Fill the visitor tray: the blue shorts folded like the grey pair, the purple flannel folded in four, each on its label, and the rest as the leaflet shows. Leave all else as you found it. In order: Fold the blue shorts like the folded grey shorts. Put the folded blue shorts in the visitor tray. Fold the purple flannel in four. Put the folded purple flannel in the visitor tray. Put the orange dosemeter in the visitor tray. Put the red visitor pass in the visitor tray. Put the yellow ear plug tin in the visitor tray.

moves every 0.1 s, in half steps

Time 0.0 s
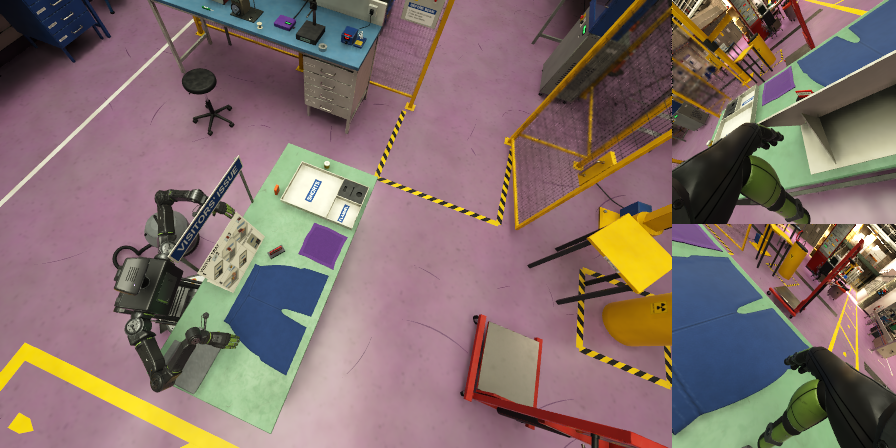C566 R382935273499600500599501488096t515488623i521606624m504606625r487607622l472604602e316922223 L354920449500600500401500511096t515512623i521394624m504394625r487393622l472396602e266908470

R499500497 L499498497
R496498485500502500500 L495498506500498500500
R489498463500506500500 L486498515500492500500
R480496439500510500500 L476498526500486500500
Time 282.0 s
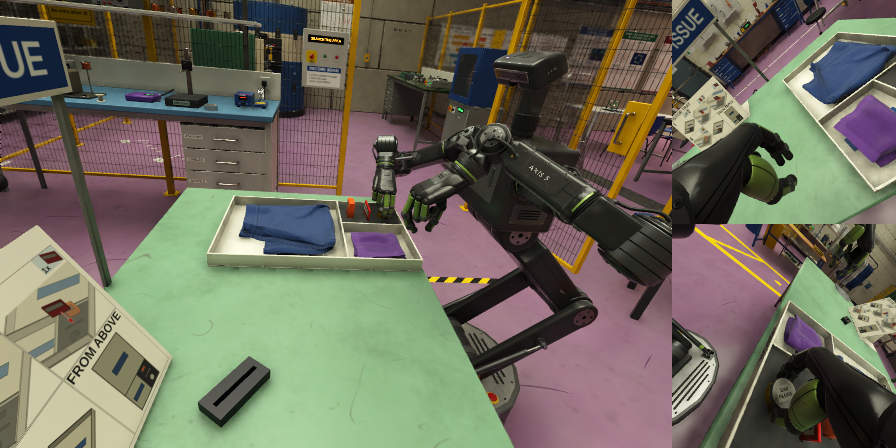C527 R553618510500600501498501400037t516520624i524571625m506573625r490543556l478542551e577603595 L555583417500600500600500507025t515473624i524433626m506433626r490460566l479461559e625558362

Rt500497500i500503500m500503500 Lt500522500i500478500m500478500
Rt500496500i500505500m500505500
Rt500488500i500515500m500513500r500498502l500499501
Rt500487500i500515500m500513500r500498506l501498505
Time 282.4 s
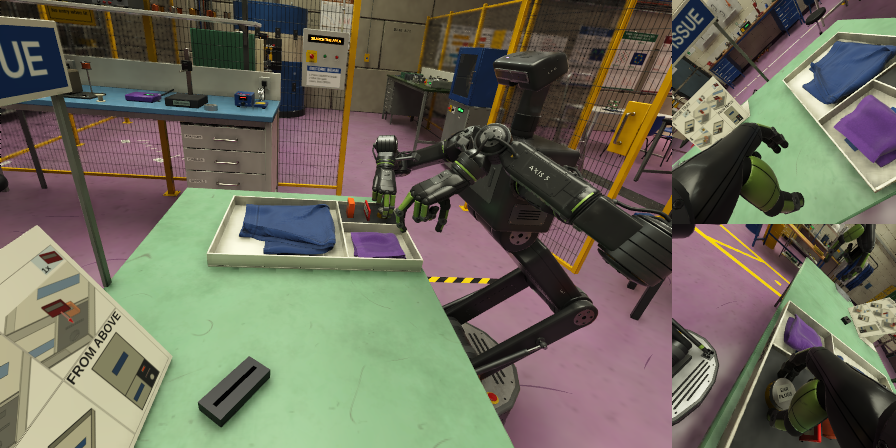C527 R553618510500600501498501400050t515514624i524578625m506579625r490542556l478542551e577603595 L555583417500600500600500507068t515494624i524412626m506412626r490460566l479461559e625558362

Rt500491500r500500505l500499503
Rr500499503l501499506
Rm500501501r500500502l500499504
hold
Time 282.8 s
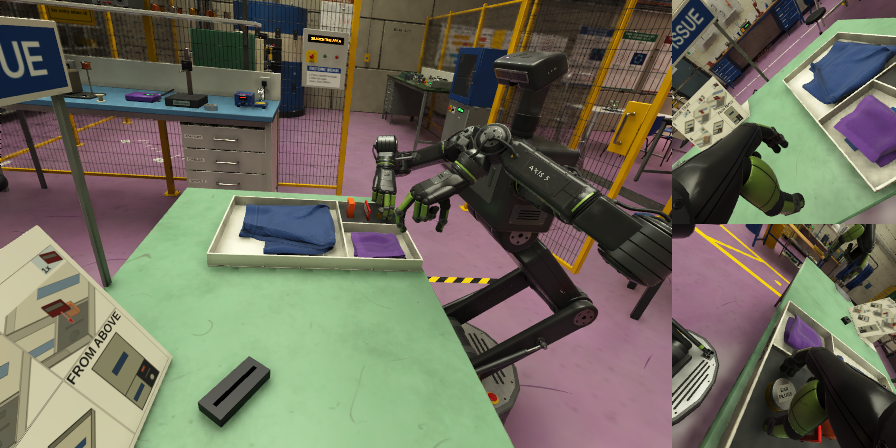C527 R553618510500600501498501400069t515505624i524589625m506589625r491541562l479540558e577603595 L555583417500600500600500507069t515495624i524411626m506411626r490460566l479461559e625558362

Rr499500502
Rr499500502l501500501
R500496500
R500494500r500500502
R501486502
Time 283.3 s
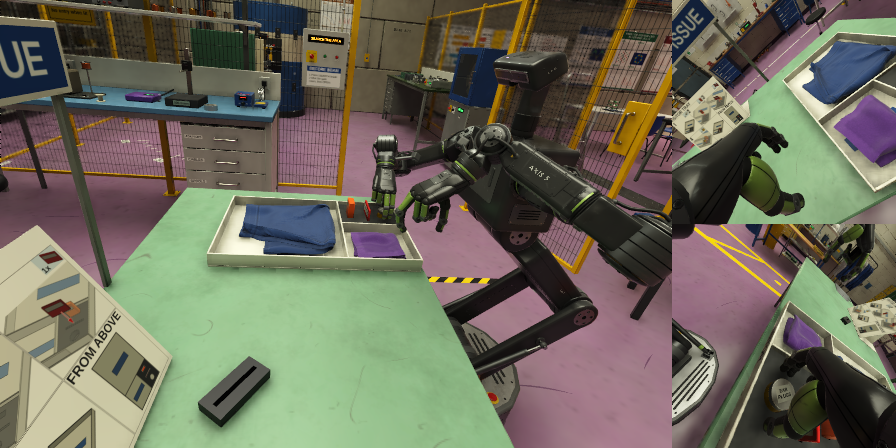C527 R553617510500600501498501400069t515505624i524589625m506589626r490541565l479539559e576602595 L555583417500600500600500507069t515495624i524411626m506411626r490460566l479461559e625558362

R501476502
R501466502r500500501
R501458502
R502446503
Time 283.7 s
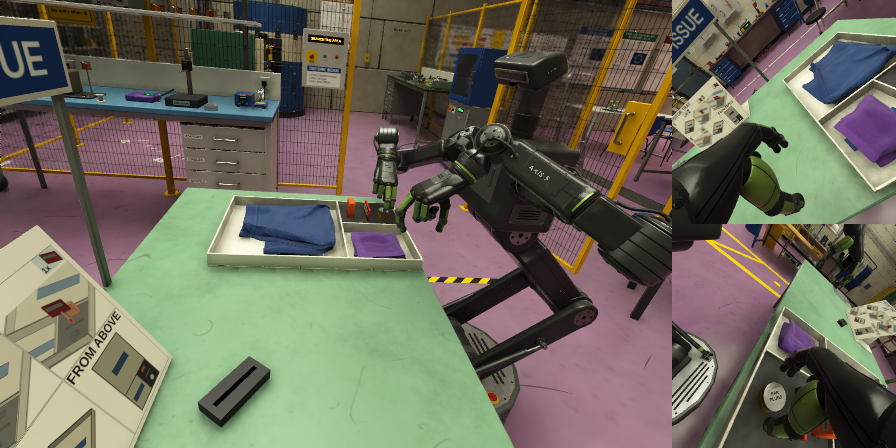C527 R553610510500600501498501400069t515505624i524589625m506589626r490541566l479539559e573600594 L555583417500600500600500507069t515495624i524411626m506411626r490460566l479461559e625558362

R502434503500504500500
R501430514500512500500
R499434528500520500500
R499440544497522500500
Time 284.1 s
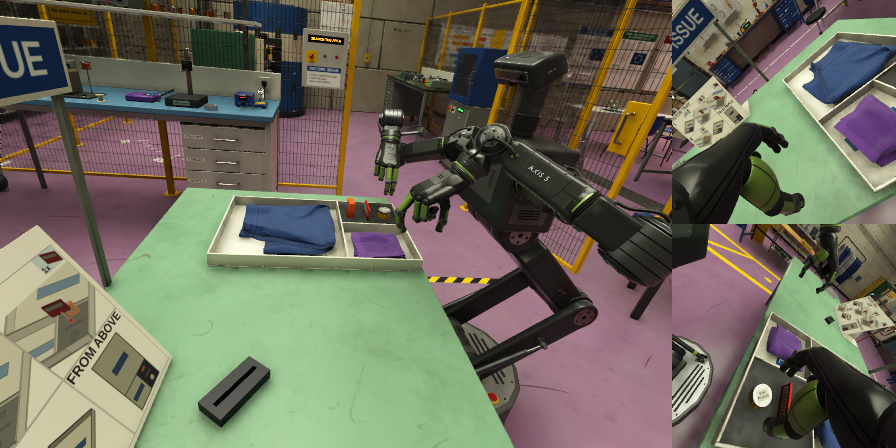C527 R552595514500600501487501401069t515505624i524589625m506589626r490541566l479539559e570592595 L555583417500600500600499507069t515495624i524411626m506411626r490460566l479461559e625558362

R496446554497522500500
R493452559500524500500
R488456560500524500500
R483460559498526501500
